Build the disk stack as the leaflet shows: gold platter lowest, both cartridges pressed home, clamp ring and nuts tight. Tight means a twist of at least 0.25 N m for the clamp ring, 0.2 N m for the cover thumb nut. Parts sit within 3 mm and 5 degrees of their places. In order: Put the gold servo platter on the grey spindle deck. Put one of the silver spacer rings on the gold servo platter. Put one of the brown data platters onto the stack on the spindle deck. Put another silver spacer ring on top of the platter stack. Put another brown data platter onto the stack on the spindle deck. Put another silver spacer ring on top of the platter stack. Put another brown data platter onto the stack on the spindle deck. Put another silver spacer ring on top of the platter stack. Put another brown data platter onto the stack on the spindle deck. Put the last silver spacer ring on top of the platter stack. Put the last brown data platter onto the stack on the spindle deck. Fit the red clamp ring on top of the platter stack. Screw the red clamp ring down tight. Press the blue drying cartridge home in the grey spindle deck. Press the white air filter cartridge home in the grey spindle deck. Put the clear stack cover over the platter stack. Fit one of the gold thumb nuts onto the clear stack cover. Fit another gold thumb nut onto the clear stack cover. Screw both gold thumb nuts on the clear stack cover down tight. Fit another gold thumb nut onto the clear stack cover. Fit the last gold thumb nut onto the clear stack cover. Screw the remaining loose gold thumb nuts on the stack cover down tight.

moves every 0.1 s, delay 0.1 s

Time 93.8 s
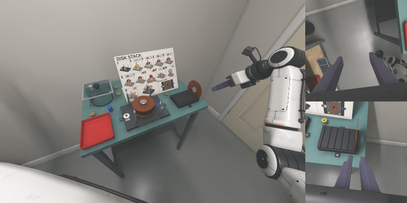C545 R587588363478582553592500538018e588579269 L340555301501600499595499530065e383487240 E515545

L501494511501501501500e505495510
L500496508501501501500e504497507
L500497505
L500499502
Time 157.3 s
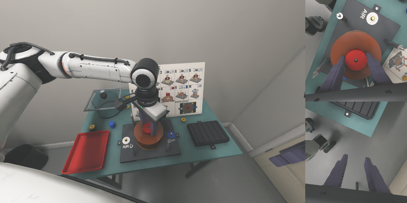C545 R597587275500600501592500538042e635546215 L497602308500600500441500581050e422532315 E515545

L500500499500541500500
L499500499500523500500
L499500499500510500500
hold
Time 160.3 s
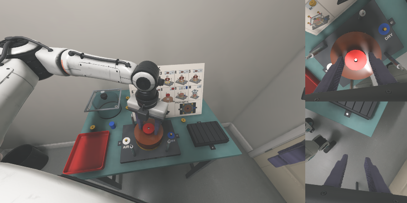C545 R597588275500600500592500538042e635546214 L497603308500600501599500485061e423527315 E515545

L500499500500442500500
L500500500500442499500
L500500500500441499500e499495499
L500500500500444500477
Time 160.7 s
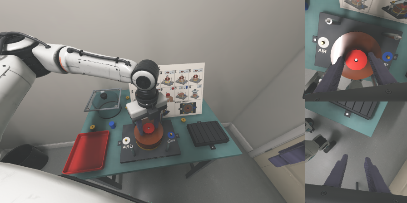C545 R597588275500600501592500538042e635546215 L497603308500600500575500567061e422526315 E515545

L500500500500460500500
L500500500500477500500
L499500500500490500500
hold
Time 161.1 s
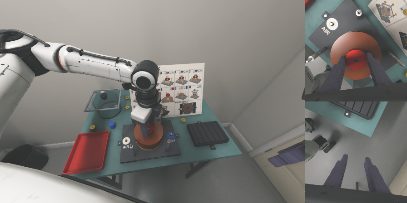C545 R597588275500600500592500538042e635546214 L497603308500600500542500591051e423525315 E515545

hold
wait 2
L499500500500518500500
L499500500500538500500
L499500500500550500500e500502500
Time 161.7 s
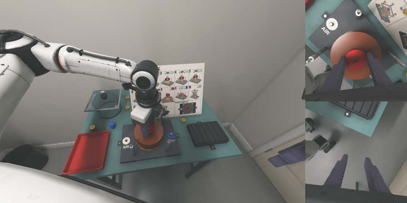C545 R597588275500600501592500538042e635546214 L497603308500600500557500582051e422526315 E515545

L499500500500556500500
L499500500500559500500
L499500500500559500500e501501500
L500500500500559500500
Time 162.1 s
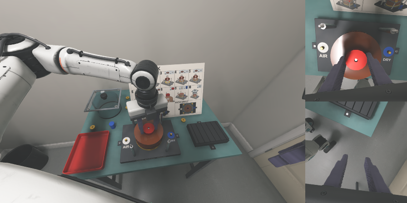C545 R597588275500600501592500538042e635546214 L497603308500600500599500512051e422527315 E515545

L500500500500559500500
L500500500500559500500
L500500500500559500500e501501500
L501500500500559500500
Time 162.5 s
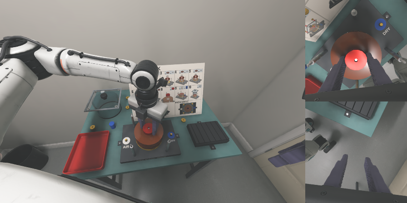C545 R597588275500600501592500538042e635546214 L497603308500600500572500431051e422529315 E515545

L501500500500559500500
L501500500500559500500
L501500499500559500500e500503501
L501500499500559500500
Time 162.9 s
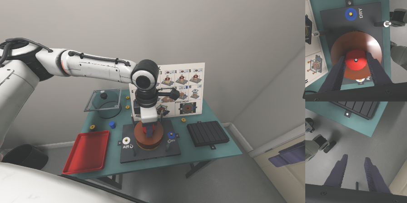C545 R597588275500600501592500538042e635545214 L496603308500600500492500400051e422530315 E515545

L501500499500559500500
L501500499499559500500e500501500
L501500498499559500500
L501500498499559500500
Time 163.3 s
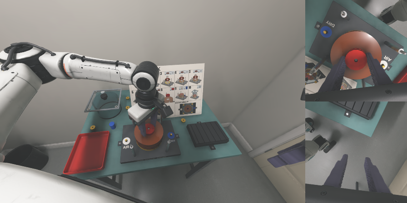C545 R597588275500600500592500538042e635546214 L496603309500600501425500434051e422531315 E515545

L501500498499559500500e500501500
L500500498499559500500
L500500498499559500500
L500500498499559500500e501501500
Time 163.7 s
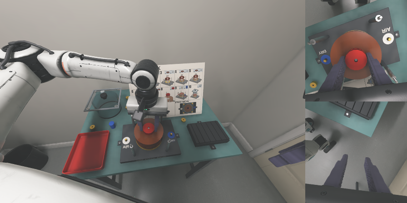C545 R597587275500600501592500538042e635546215 L497602309500600501401500517051e422531315 E515545

L500500498499559501500
L499500498499559501500
L499500498500556500510
L499500498500541500500e500500500
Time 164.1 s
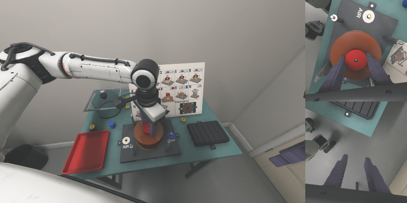C545 R597587275500600501592500538042e635546215 L497602308500600500460500592051e422533315 E515545

L499500499500523501500
L499500499500510501500
hold
hold
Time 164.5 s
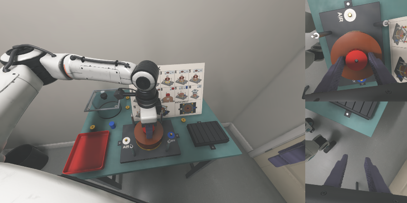C545 R597588275500600501592500538042e635546215 L497603308500600500490500600061e422533316 E515545

hold
hold
L500500500500481500500
L500500500500462500500
L500500500500450500500
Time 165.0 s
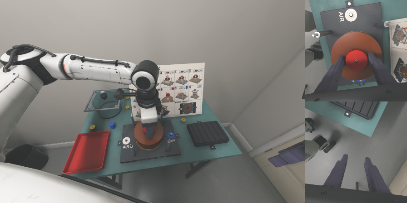C545 R597588275500600501592500538042e635546215 L497603308500600500479500598061e422533316 E515545

L500500500500445500500e500497500
L500500500500442500500
L500500500500441500500
L500501500500441500500e500497500
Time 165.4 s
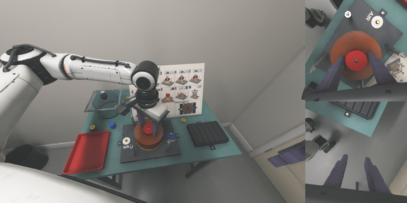C545 R597588275500600501592500538042e635546214 L497603308500600500410500543061e422533316 E515545

L500500500500441500500
L500500500500441500500
L500500500500441500500e501495499
L500500500500441501500
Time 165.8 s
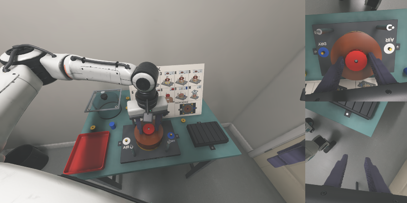C545 R597589275500600501592500538042e635546214 L497604308500600500410500457061e422532315 E515545

L500499499500442500500
L500499500500442500500
L499500500500441500500
L500501500500441501500e501494500
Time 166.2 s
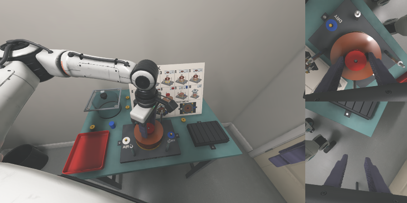C545 R597588275500600501592500538042e635546215 L497602308500600500475500403061e422530315 E515545

L500501500500441500500
L500500500500441500500
L500500500500441500500
L500500500500441500500e501497500
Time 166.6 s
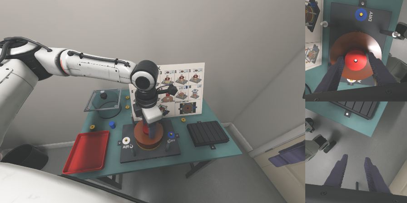C545 R597588275500600501592500538042e635546215 L497603308500600500560500420061e422529315 E515545

L500500500500441500500
L500500500500442500500
L500500500500442500500e501494499
L500500500500441500500
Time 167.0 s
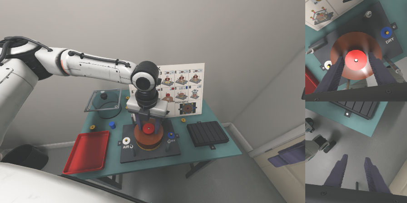C545 R597588275500600501592500538042e635546214 L497603308500600500599500484061e422529315 E515545

L500499500500441500500
L500500500500441500500
L500500500500444500477e500496500
L500500500500460500500
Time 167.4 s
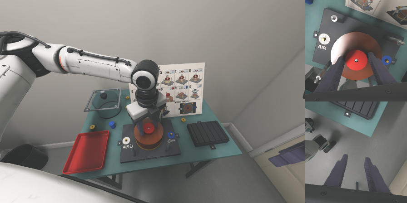C545 R597588275500600501592500538042e635546215 L497603308499600500567500574061e423526315 E515545

L500500500500477500500
L500501500500490500500
L500500500
hold
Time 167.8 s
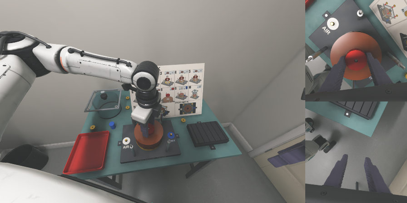C545 R597588275500600501592500538042e635546214 L497603308500600500541500591051e423526315 E515545

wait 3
L500500499500519500500
L500500499500538500500
L500500499500550500500e499501500
L500500499500556500500
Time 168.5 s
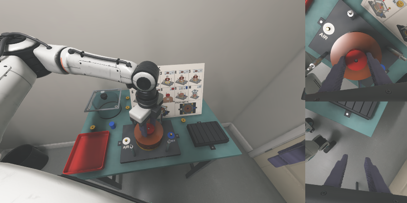C545 R597588275500600501592500538042e635546214 L497603308500600500564500577051e423527315 E515545

L500500499500558500500
L500500499499559500500e499502500
L500500499499559500500
L500500499499559500500
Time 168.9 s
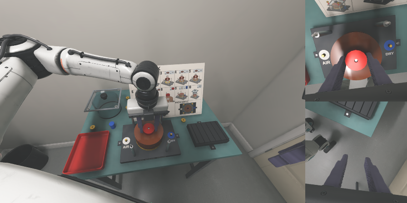C545 R597588275500600501592500538042e635546215 L497603308500600500600500490051e422527315 E515545

L500500499500559500500
L500500499500559500500e500501500
L500500499500559500500
L500500499500559500500
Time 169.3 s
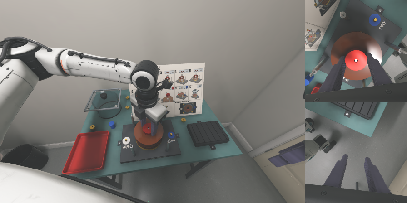C545 R597587275500600501592500538042e635546215 L497603308500600501555500417051e422529315 E515545

L500500499500559500500
L500500499500559500500e501500500
L500500499500559500500
L500500499500559501500
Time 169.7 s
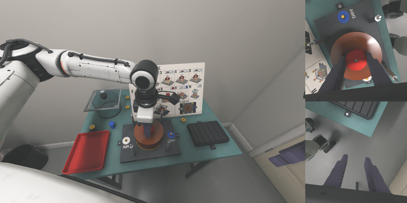C545 R597587275500600501592500538042e635546215 L497603308500600500471501404051e422530315 E515545

L500500499500559501500
L500500499499559500500e501501500
L500500499499559500500
L500500499499559500500
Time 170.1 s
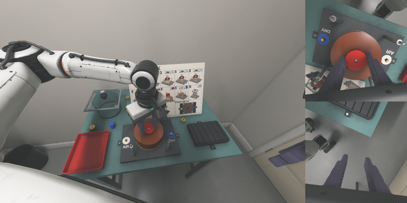C545 R597587275500600500592500538042e635546215 L497603308500600500407500462051e422531315 E515545

L500500499500559500500
L500500499500559500500e501499500
L500500499500559501500
L500500499500559501500
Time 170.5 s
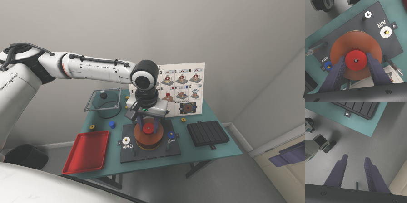C545 R597587275500600501592500538042e635546215 L497603308500600500412500548051e422532315 E515545

L500500499500559501500
L500500499500556501510e501502501
L500500499500541500500
L500500499500523500500
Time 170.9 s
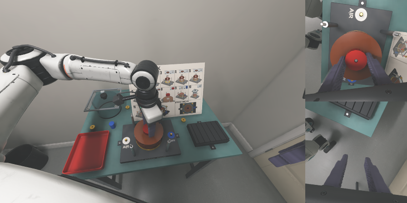C545 R597588275500600500592500538042e635546214 L497604308500600500477500597051e422534315 E515545

L500500500500510501500
hold
hold
hold
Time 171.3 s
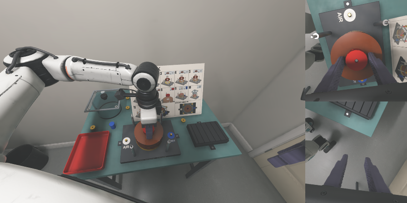C545 R597589275500600500592500538042e635546214 L497604308500600500491500600061e422534316 E515545

hold
hold
L500500500500482500500
L500500500500463500500e499498500
Re500502501 L500500500500451500500
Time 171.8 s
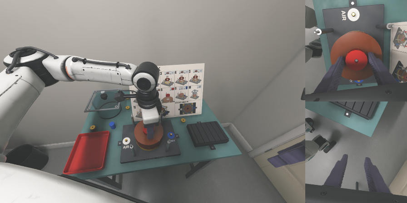C545 R597589275500600501592500538042e635546214 L497604308500600500464500593061e422535316 E515545

L500500500501446500500e500495499
Re500502501 L500500500501443500500
L500499500500443500500
L500500500500443500500
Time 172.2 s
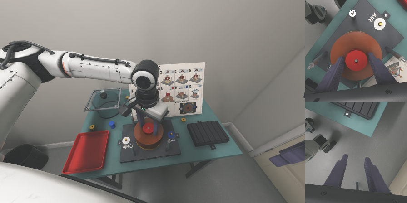C545 R597588275500600501592500538042e635546215 L497603308500600500407500536061e422531316 E515545

L499501500500443500500
L500500500500443500500
L500500499500442500500
L500500499500442500500e500497500
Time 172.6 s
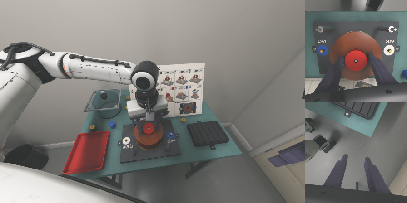C545 R597588275500600501592500538042e635546214 L497603308500600500412500452061e422532315 E515545

L500500500500443500500
L500500501500443500500
L500500500500443500500e501497500
Re500502501 L500499500500443500500
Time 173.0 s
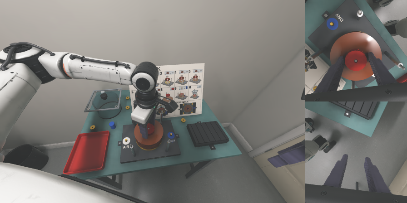C545 R597589275500600500592500538042e635546214 L497604308500600500479500402061e422532315 E515545

L500500500500442500500e501494499
L500500500500442501500
L500499500500443500500
L500500500500443500500
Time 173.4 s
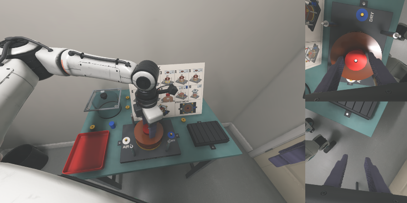C545 R597588275500600501592500538042e635545215 L497603308500600500561500421061e422529315 E515545

L500500500500443500500e500497500
L500500500500443500500
L500500500500442500500
L500501500500442500500e500497500
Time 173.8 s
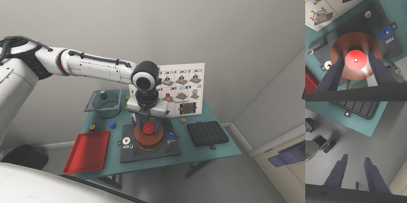C545 R597588275500600501592500538042e635546214 L497603308500600500600500495061e422528315 E515545

L500500500500443500500
L500500500500443500500e500494499
L500500500500446500477
L500500500500461500500
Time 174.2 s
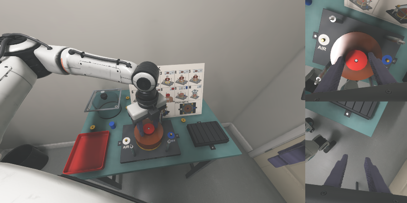C545 R597588275500600500592500538042e635545214 L497604308499600500577500564061e423527315 E515545

L500499500500477500500
L500500500500490500500
hold
hold
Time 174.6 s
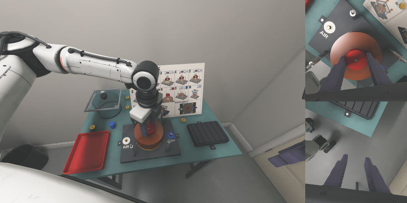C545 R597588275500600501592500538042e635546214 L497603308500600500553500584050e423526315 E515545

L500500499500500500500
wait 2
L500500499500517500500
L500500499500535500500
L500500499500545500500e499500500
L500500499500551500500
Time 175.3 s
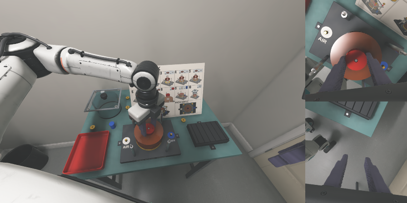C545 R597588275500600501592500538042e635546214 L497603308500600500573500569050e423527315 E515545

L500500500500553500500
L500500500500553500500
L500500500500553500500e499501500
L500500500499554500500
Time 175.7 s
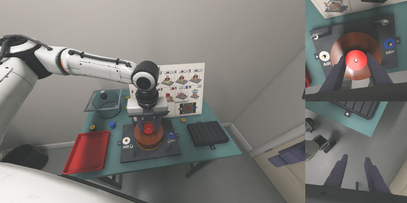C545 R597588275500600501592500538042e635546214 L497603308500600500599500488050e422528315 E515545

L500500499499554500500
L500500499499553500500
L500500499499553500500e500501500
L500500499499554500500
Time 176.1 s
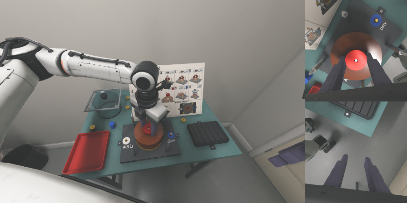C545 R597588275500600501592500538042e635546214 L497603308500600501560501420050e422529315 E515545

L500500499499554500500
L500500499499551500500
L500500499499539500500e501500500
L500500499499526500500
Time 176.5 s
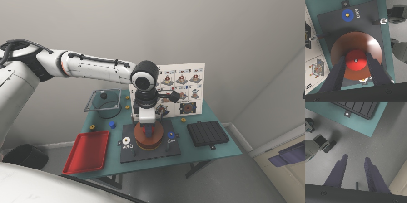C545 R597588275500600501592500538042e635545214 L497603308500600501489501401050e422530315 E515545

L500500499499519500500
L500500499499518501500
L500500499499518501500
L500500499499518500500
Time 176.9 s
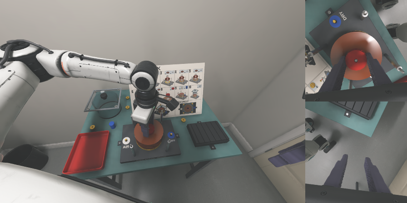C545 R597588275500600501592500538042e635546214 L497603308500600501460501408050e422531315 E515545

L500500499499519500500
L500500499499519501500
L500500499500518501500
L500500499500518500500
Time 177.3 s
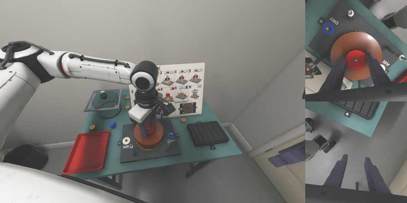C545 R597588275500600501592500538042e635546214 L497603308500600501440501420050e422531315 E515545

L500500499499519500500
L500500500500495500500
hold
hold
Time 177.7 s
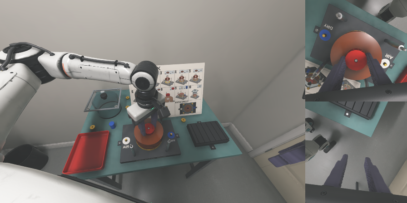C545 R597588275500600501592500538042e635546214 L497603308500600501432501426050e422532315 E515545

hold
hold
L500500500500506500500
L500500500500514500500
L500500500500520500500
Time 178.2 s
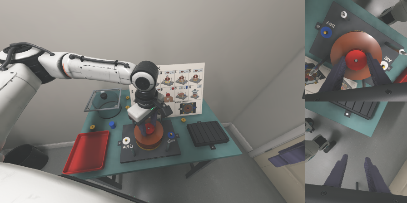C545 R597588275500600501592500538042e635546214 L497603309500600501431501428050e422532315 E515545

L500500500500520500500
L500500500500500500500
hold
hold
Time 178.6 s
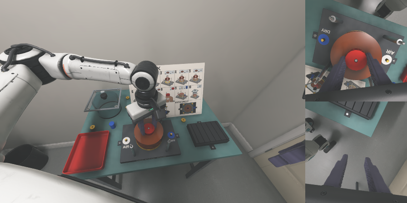C545 R597588275500600501592500538042e635546214 L497603309500600501421501439050e422533315 E515545

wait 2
L500500500500500500500
L500500500500507500500
L500500500500516500500
L500500500500521500500
